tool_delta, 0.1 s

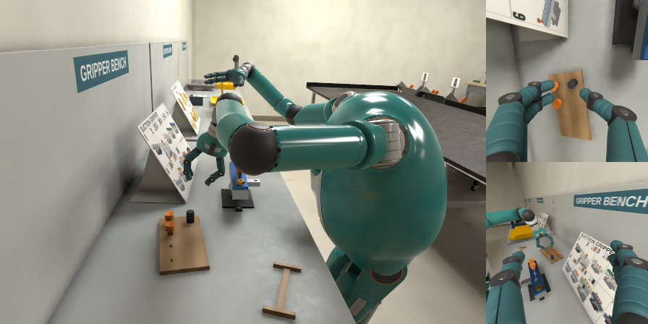R -68 157 1318, -41 13 -90, -91 -3 41, 126, tips 0 -75 146, 12 74 147, -12 74 147. L -108 383 883, -34 93 11, 94 35 0, 38, tips 0 28 146, 12 -27 147, -12 -27 147. Base. Camera 536, 2 35 94, 100 -5 0

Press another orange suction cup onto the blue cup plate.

R500500500 L454478529487492501501t500500500i500499500m500500500 B500500500
